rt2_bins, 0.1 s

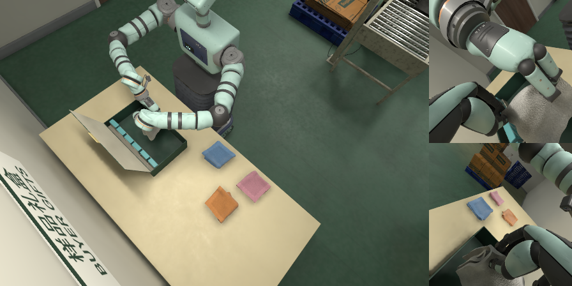R 475 113 218, 0 -1 -100, -1 100 -1, 5, tips 14 33 103, 20 50 105, 4 52 105. L 554 112 220, 0 0 -100, 0 100 0, 0, tips 10 -39 101, 15 -50 105, 4 -43 102. Base. Camera 769 684 1257, -34 -23 -91, -69 72 7

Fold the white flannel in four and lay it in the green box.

0 128 130 125 134 128 128 255 128 128 128 128 128 128 128 128 128 128 130 125 134 128 128 255 128 128 128 128 128 128 128 128 128 128 128 128
